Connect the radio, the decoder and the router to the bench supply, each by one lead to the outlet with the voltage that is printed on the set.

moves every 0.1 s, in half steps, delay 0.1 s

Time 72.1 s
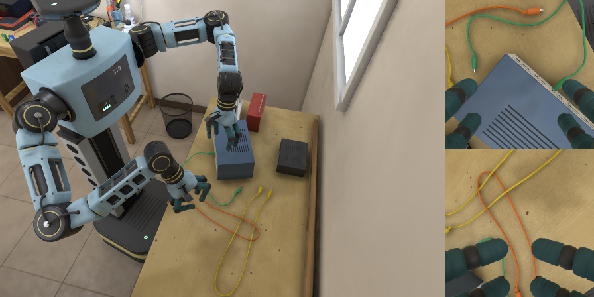C550 R479696355541591489415534459017t519483609i519517609m481517609r481483609e392675333 L504689419490597479423506563076t519546631i519454631m481454631r481546631e495631506

R462506439510548496500 L535478482496464520500
R460506439510548496500 L532480485497468518500
R459508441510548496500 L524482488498474514500
R461508441511548494500
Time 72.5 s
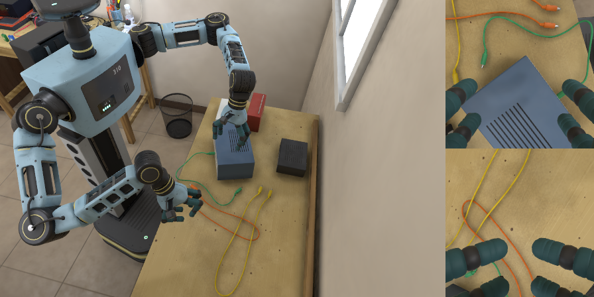C550 R474697346540590484409538482017t519483609i519517609m481517609r481483609e384675331 L509687416484596476413498550076t519546631i519454631m481454631r481546631e496632503

R460508443511546494500
R461508441511546494500
R460508443511546494500
R460508443512548492500e458502498
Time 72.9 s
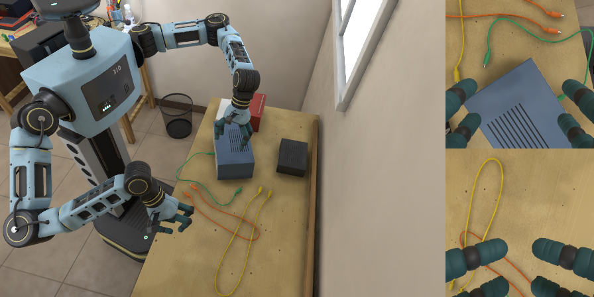C550 R467699335539590480410542512017t519483609i519517609m481517609r481483609e376674329 L510686416484596476412497547076t519546631i519454631m481454631r481546631e496632503

R461510446512548492500
R461510446510548491500
R461510446510546491500
R461508446510546491500
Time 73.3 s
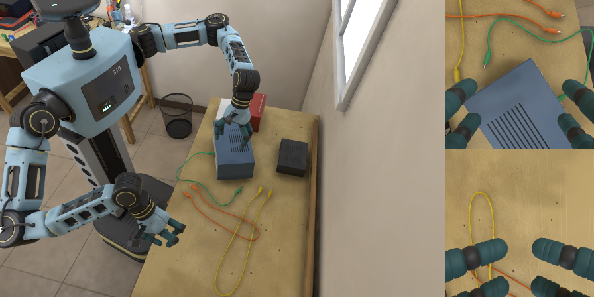C550 R462700327538589476418544535017t519483609i519517609m481517609r481483609e369674329 L510686416484596475412497547076t519546631i519454631m481454631r481546631e496632503

R461508446511546489500
R463508446511548489500
R463510448509548488500
R463510448509546488500
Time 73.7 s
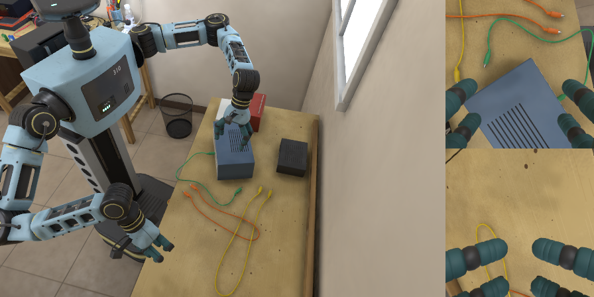C550 R456702318537589472433546558017t519483609i519517609m481517609r481483609e362672329 L510686416484596476412497547076t519546631i519454631m481454631r481546631e496632503

R466508452509544488500
R468508455509540488500
R477504467506530491500
R486502481502518494500
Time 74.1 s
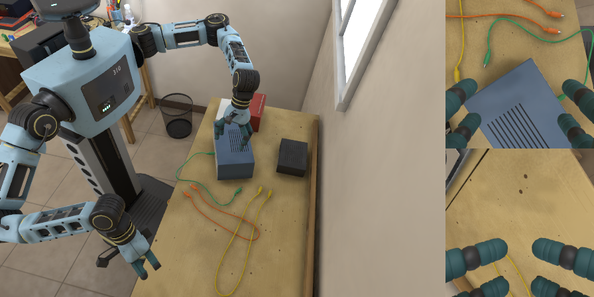C550 R451704310535588468452546575017t519483609i519517609m481517609r481483609e356671330 L510686416484596476412497547076t519546631i519454631m481454631r481546631e496632503

R492500493
hold
hold
hold
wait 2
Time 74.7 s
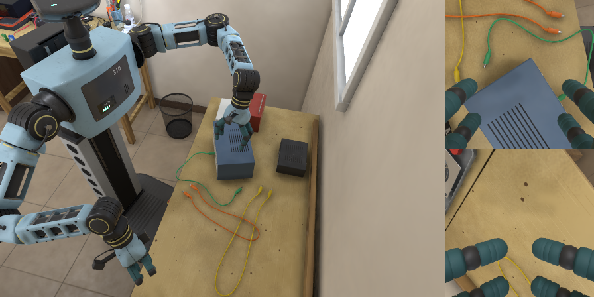C550 R450704309535588467454547575017t519483609i519517609m481517609r481483609e356671330 L510686416484596476412497547076t519546631i519454631m481454631r481546631e496632503

R500498504 L500498504
hold
hold
R499498504
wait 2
B500503501
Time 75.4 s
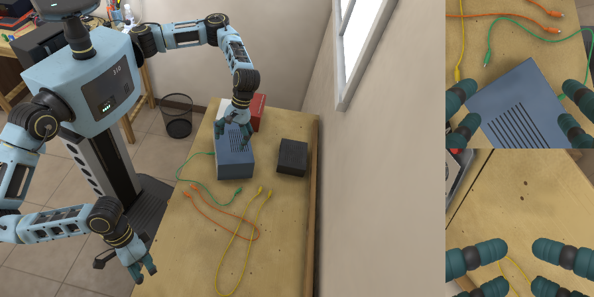C550 R450704310535588467454547575017t519483609i519517609m481517609r481483609e356671330 L510686416484596476412497547076t519546631i519454631m481454631r481546631e496632503

B502511506
B504524512
B506537519
B507549524
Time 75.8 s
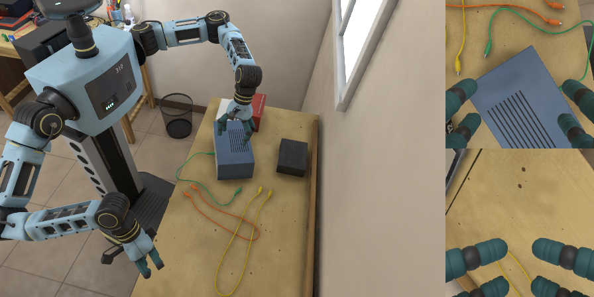C550 R462704321537588469451547574017t519483609i519517609m481517609r481483609e365671336 L517686430485596475410497544076t519546631i519454631m481454631r481546631e499632513

B508557528
B508563531
B508566533
B509567533
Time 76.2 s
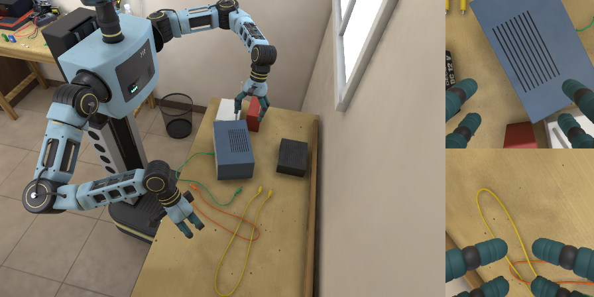C550 R485704347539588472445547569017t519483609i519517609m481517609r481483609e389671355 L532686459487596474407497537076t519546631i519454631m481454631r481546631e508632544

B509564532
B508559530
B507551526
L494498498 B506541521
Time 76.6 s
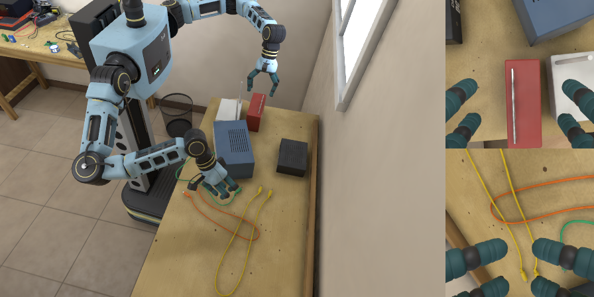C550 R508703376541588475439547564017t519483609i519517609m481517609r481483609e411671376 L545686493489595472404497528076t519546631i519454631m481454631r481546631e513632574

B504529515
B502517508
hold
hold
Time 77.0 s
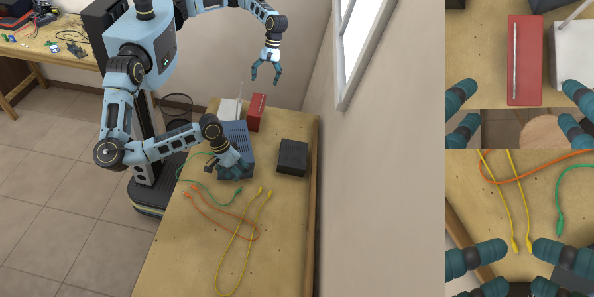C550 R514703386542588476438547563017t519483609i519517609m481517609r481483609e418671384 L548686504490596472403497526076t519546631i519454631m481454631r481546631e515632584

hold
hold
hold
hold
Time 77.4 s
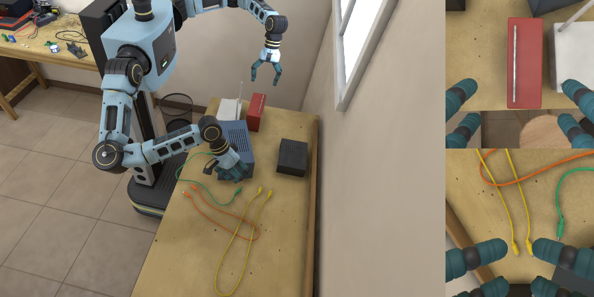C550 R514704386542588476438547563017t519483609i519517609m481517609r481483609e418671384 L548686503490596473403497526076t519546631i519454631m481454631r481546631e514632584

hold
hold
R497514503505500509500 L496520505
R498530506510500517500 L494546509
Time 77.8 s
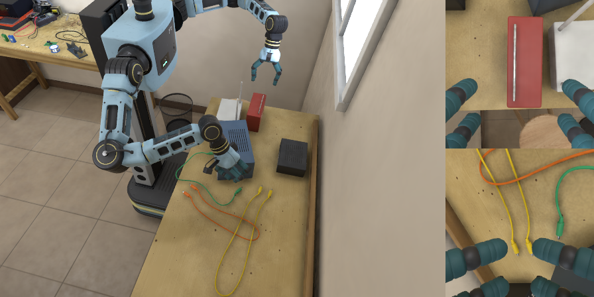C550 R514705386540589477437545563018t519483609i519517609m481517609r481483609e418671384 L548687503490596473403497526076t519546631i519454631m481454631r481546631e514632584

R499552508517502528500 L492578514
R500568511522502537500 L492598514
R500580515526504543500 L491602512500502500500
R500584515527502545500 L490594504e501536498
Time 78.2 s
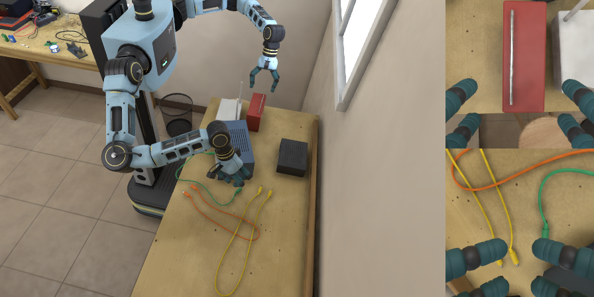C550 R514714387524596487432526568018t519483609i519517609m481517609r481483609e426675386 L547700505489596473403497526076t519546631i519454631m481454631r481546631e514638585

R498584514524502542500 L489582496e505526487
R497584514520502536500 L489572489
R496574509514502525500 L488562487498500499500
R497560507 L490552487
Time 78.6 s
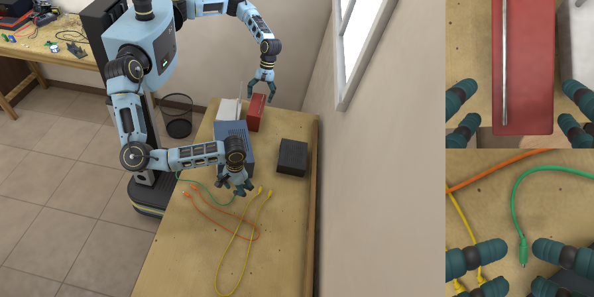C550 R513728390502600499429502571018t519483609i519517609m481517609r481483609e435679391 L546713504489596473404497527076t519546631i519454631m481454631r481546631e515642583

R497536503502500505500 L492536493
R497518503
hold
hold
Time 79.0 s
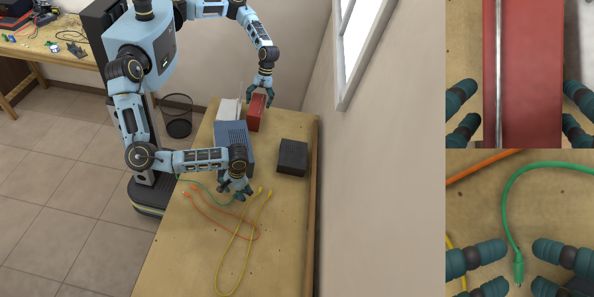C550 R513733390500600500429500571018t519483609i519517609m481517609r481483609e437681392 L545718502489595472404497527076t519546631i519454631m481454631r481546631e515644582

hold
Lt500496497i500504496m500505495r500495495
Lt500488488i500514485m500516484r500485484
Lt500486485i500514486m500514486r500486486
Lt500493499i500510500m500509500r500491500
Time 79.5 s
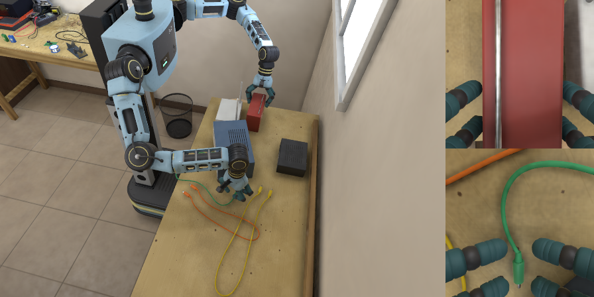C550 R513733390500600500429500571018t519483609i519517609m481517609r481483609e436681392 L545718503489595472404497527058t519537622i519463621m481463621r481537621e515644582

Lt500489504i500519502m500520502r500481503
Lt500480501i500533495m500534495r500468496
Lt500477496i500535490m500536490r500465490
Li500535488m500536488r500465488
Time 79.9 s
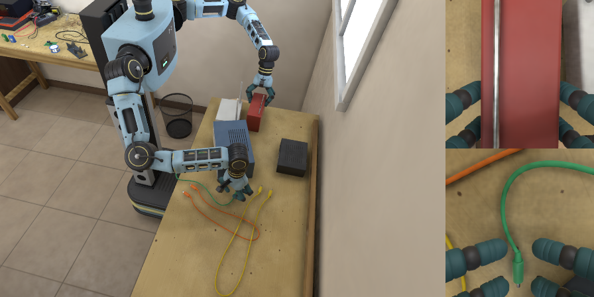C550 R513733390500600500429500571018t519483609i519517609m481517609r481483609e436681392 L545717503490595472404497527055t519536626i519465626m481464625r481536626e515644583

L498502499
L507498499
L520494497
L542494497
L557494497
L568494497
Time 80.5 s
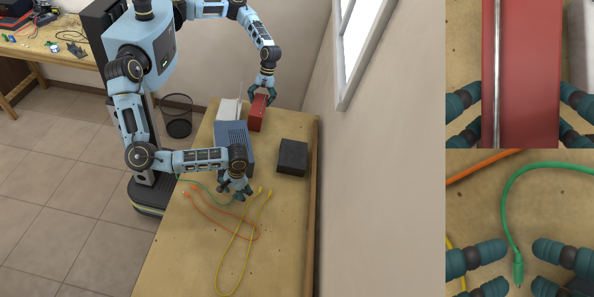C550 R513733390500600500429500571018t519483609i519517609m481517609r481483609e436681392 L549717502489595472404497527055t519536626i519465626m481464626r481536626e516645580

L572494497500502500500
L574494497
L575494496
L575494496499500497500
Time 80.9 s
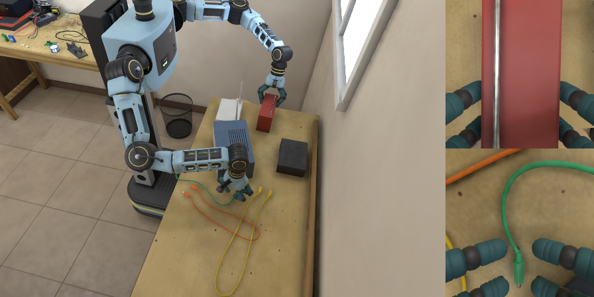C550 R513733390500600500429500571018t519483609i519517609m481517609r481483609e436681392 L561717502488596473404496528055t519536626i519465626m481464626r481536626e518647571

L571496496
L557502497
L541508499
L523506501
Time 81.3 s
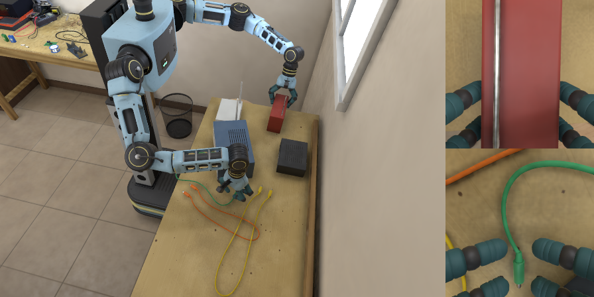C550 R513733390500600500429500571018t519483609i519517609m481517609r481483609e436680392 L572717501488595473404496528055t519536626i519465626m481464626r481536626e519649561

hold
L504506501
L501506503500500500500
hold
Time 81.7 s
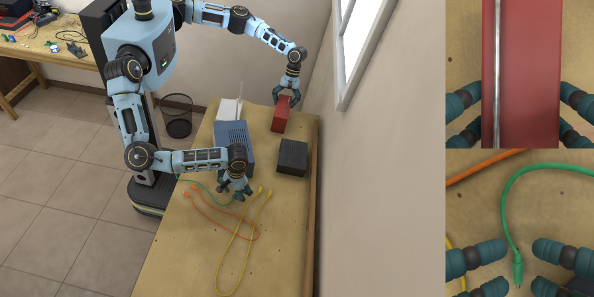C550 R513733390500600500429500571018t519483609i519517609m481517609r481483609e436681392 L575717500489596472404497528055t519536626i519465626m481464626r481536626e519649558

hold
hold
R502508501500494500500
R503516499500488500500
R503524499500482500500
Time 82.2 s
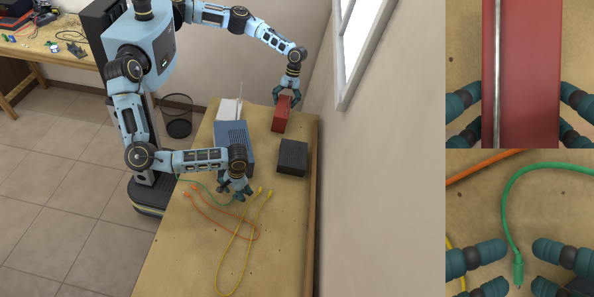C550 R513734390500600500428500569018t519483609i519517609m481517609r481483609e437681392 L575717500489596472404497529055t519536626i519465626m481464626r481536626e519650558

R503526499500484500500
R503524499500488500500
R502520501
R501514503
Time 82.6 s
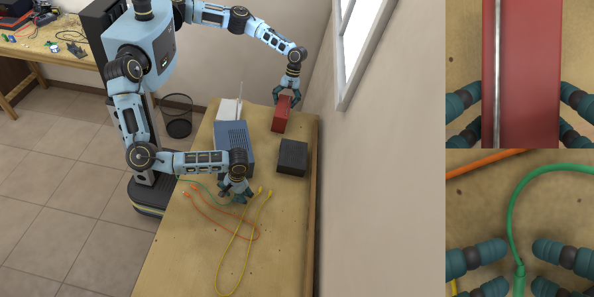C550 R514739389500600501422499563018t519483609i519517609m481517609r481483609e437681393 L575717500489596472404497529055t519536626i519465626m481464626r481536626e519650558

hold
R499502502
hold
Rt500499501
Ri500500501
Rt500504501i500495501m500495501r500504501
hold
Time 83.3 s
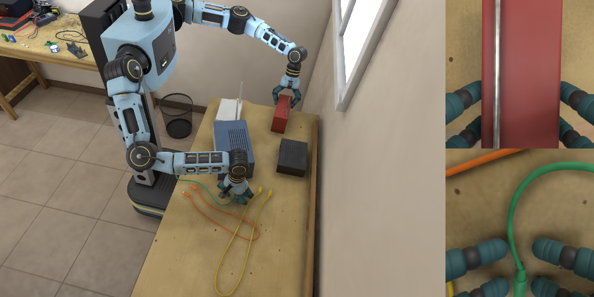C550 R514739389500600500422500563013t519485609i519515609m481515609r481485609e437681393 L575717500489596472404497529055t519536626i519465626m481464626r481536626e519650558

Rt500505500i500495500m500495500r500505500
R499502502500500500500t500505497i500493496m500493496r500507496
Rt500509493i500487490m500487490r500513490
Rt500508494i500488491m500487490r500513490
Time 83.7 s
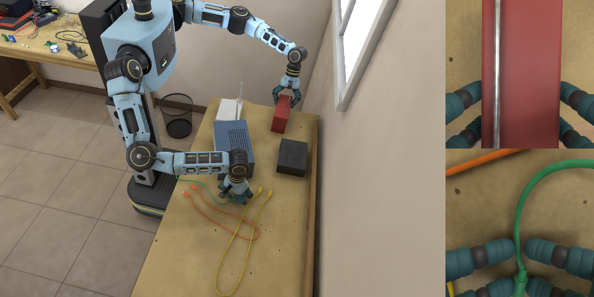C550 R514739389500600500422500563000t519491606i519508606m481511608r481489608e437681393 L575717500489596472404497529055t519536626i519465626m481464626r481536626e519650558

R499500502t500497503i500504503m500500501r500500501
Rt500496504i500506505m500501502r500499502 Lt500478496i500535487m500536487
Rt500495504i500507505r500500502
Rt500497502i500503502
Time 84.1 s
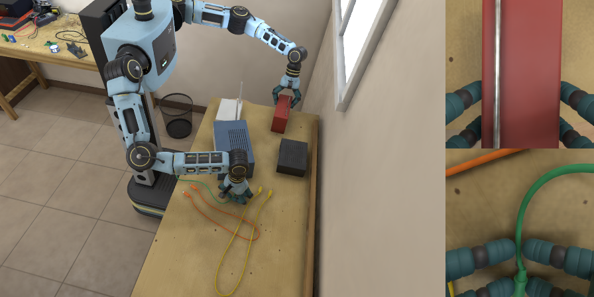C550 R514739389500600500422500563006t519489609i519511609m481512609r481488609e437681393 L575717500489596472404497529055t519537626i519465626m481465626r481536626e519650558

Rt500498502m500499501r500501501
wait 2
R499502502t500499501i500499500r500502500
R499500502
R499494502t500500501m500498500
R499488502
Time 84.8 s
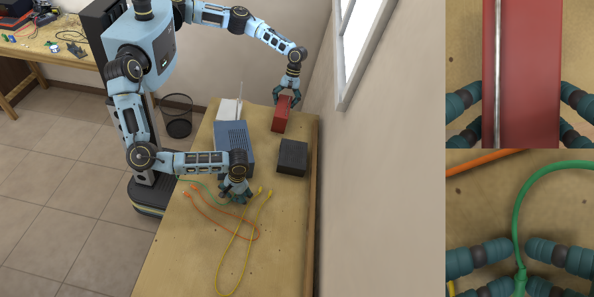C550 R514738389500600500422500563008t519487610i519511609m481512610r481488610e437681393 L575717500489595472404497529055t519537627i519465626m481465626r481536626e519650558

R501484498499512502500m500498499r500502499
R503482493501526503500t500501499
R505482487500546504500m500498498
R507484481501562509500r500503498
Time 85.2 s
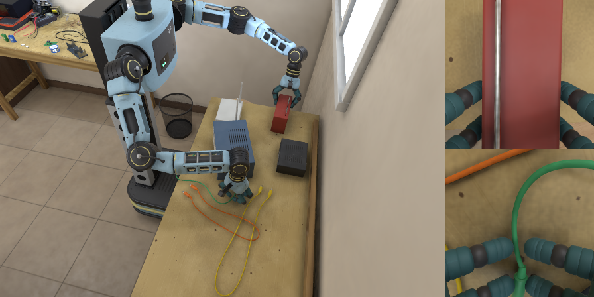C550 R514736388499600501430499571007t519488610i519511609m481512610r481488610e438681393 L575717500489595472404497529055t519537627i519465626m481465626r481536626e519650558

R508488480501570509500t500501499
R510492480498570510500m500497498e534504518
R510494485499564508500r500503498e531506519
R510496485497558507500m500497498
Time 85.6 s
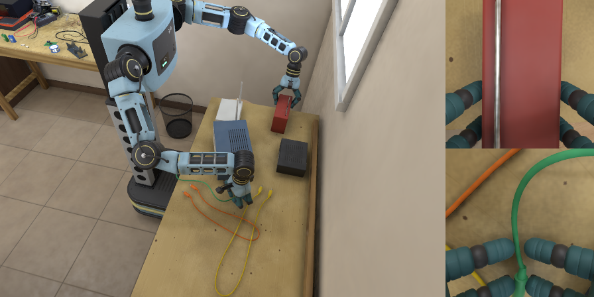C550 R516735384494600503466495594006t519489609i519511609m481512610r481488610e443681395 L575717500489595472404497529055t519537627i519465626m481465626r481536626e519650558

R510496487497556507500m500497497r500503497
R510498487496554509500
R512498487496554509500e532486506
R512498487496554509500e533482504
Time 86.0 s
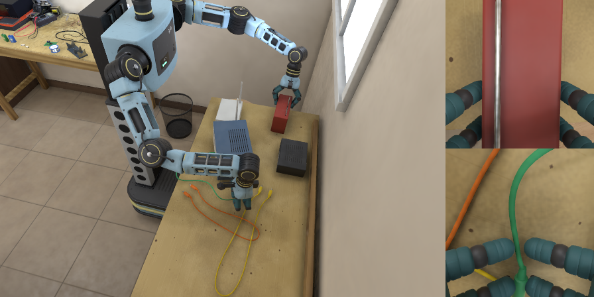C550 R518734382490599504496496600006t519489609i519511609m481512609r481489609e448681397 L575717500489595472404497529055t519537627i519465626m481465626r481536626e519650558

R513498488495554507500
R512498486494554509500m500496498
R513502484495546507500
R513508484496534505500
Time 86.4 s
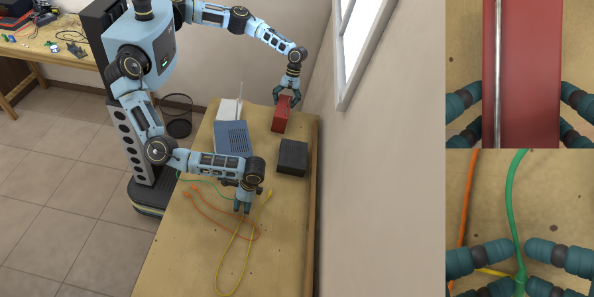C550 R520735379486599505525498597006t519489609i519511609m481512609r481488609e453678398 L575717500489595472404497529055t519537627i519465626m481465626r481536626e519649558

R512508487497520503500 Li500534486
hold
hold
hold
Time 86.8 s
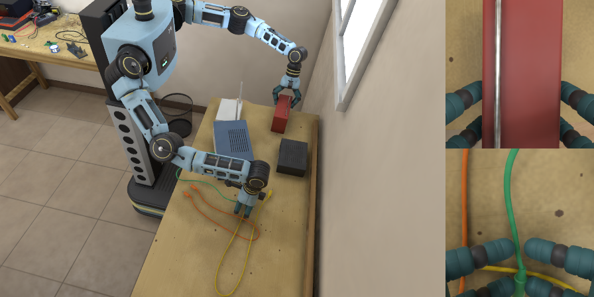C550 R521736378485599505531500595006t519489609i519511609m481512609r481488609e456677399 L575717500489595472404497529055t519537627i519465626m481465626r481536626e519649558

Rt500500499
hold
R497498501501500503500
R495498502508500507500m500496498
R494500504509500510500
R496502505
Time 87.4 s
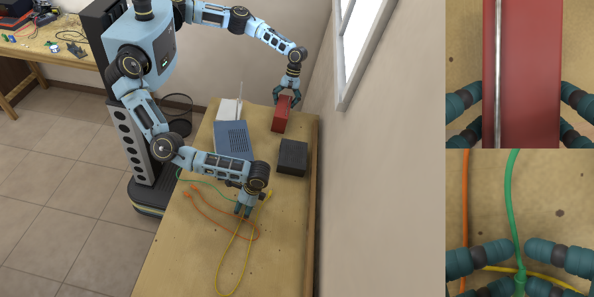C550 R520736378483598508531498595006t519489608i519511609m481511609r481488609e458676400 L575717500489595472404497529055t519537627i519465626m481465626r481536626e519649558

Rt500500501
R499502502r500504498
hold
Rt500501500
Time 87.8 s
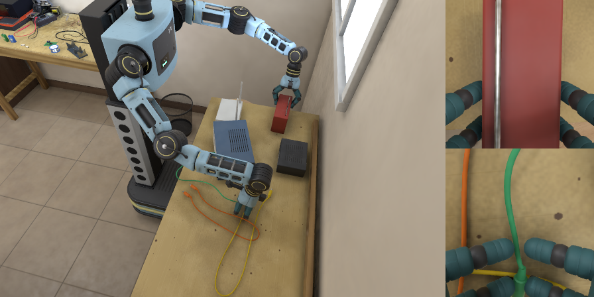C550 R520736378481598509531497595007t519488609i519511609m481511609r481488609e459675400 L575717500489595472404497529055t519537627i519465626m481465626r481536626e519649558

hold
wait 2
Rt500494499i500506499m500502498r500497498
Rt500492499m500503498r500496498
Ri500505500m500504499r500496499
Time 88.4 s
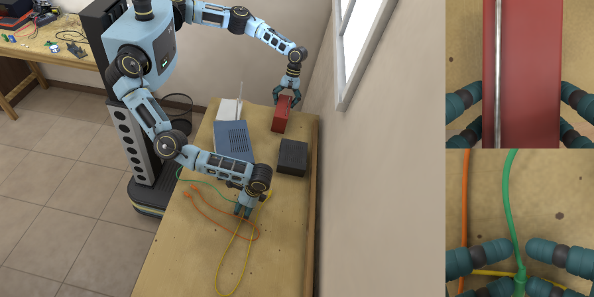C550 R520736378481598509531497595014t519484609i519515609m481513608r481486608e459675400 L575717500489595472404497529055t519537627i519465626m481465626r481536626e519649558

Rt500498500m500504500r500497500
Rm500503501r500498501
Rm500502501
Rt500501500r500499501
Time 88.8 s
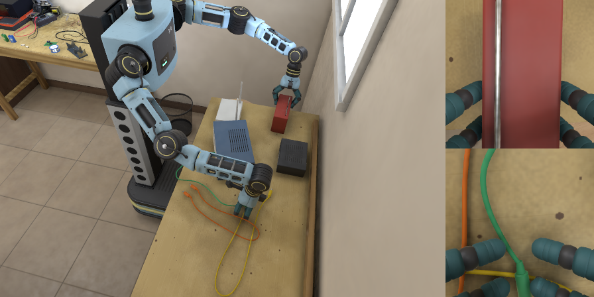C550 R520736378481598509531497595019t519482609i519517609m481517608r481484608e459675400 L575717500489595472404497529055t519537627i519465626m481465626r481536626e519649558

hold
hold
hold
R493498501499488493500
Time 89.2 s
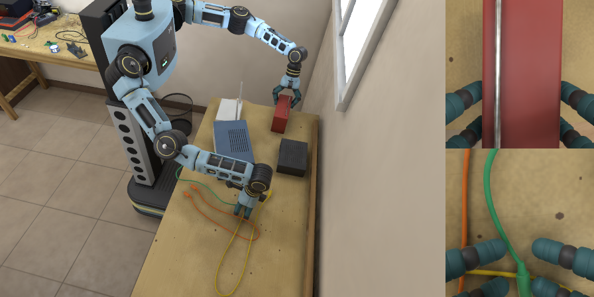C550 R520736378481598509531497595018t519483609i519517609m481517609r481483609e459675400 L575717500489595472404497529055t519537627i519465626m481465626r481536626e519649558

R488496502498476484500 Lt500478496i500534485m500535486r500464488
R484498502496468479500
R482500501494464476500
R484504502493464475500
